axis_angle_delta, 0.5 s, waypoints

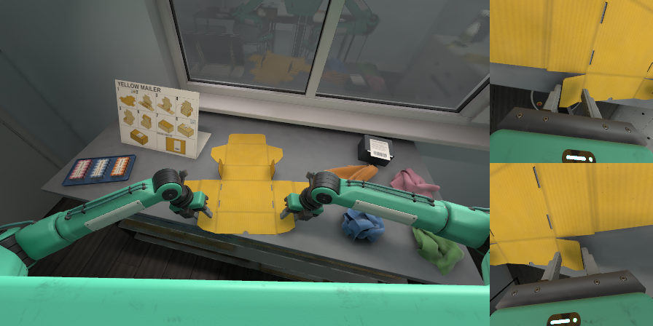R 415 -153 38, 0 31 -95, -1 -95 -31, 41. L 415 156 40, -1 -32 -95, 0 -95 32, 41. Base. Head 1 50. Camera 131 1 678, 64 1 -77, 2 -100 0

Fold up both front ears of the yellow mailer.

right position: -0.2 5.4 3.7; rotation: 1.00 -0.03 0.03 11.6; gripper: 4.0
left position: -0.3 -5.3 4.0; rotation: -1.00 0.03 0.00 11.8; gripper: 4.0
base: 0.0 0.0 0.0
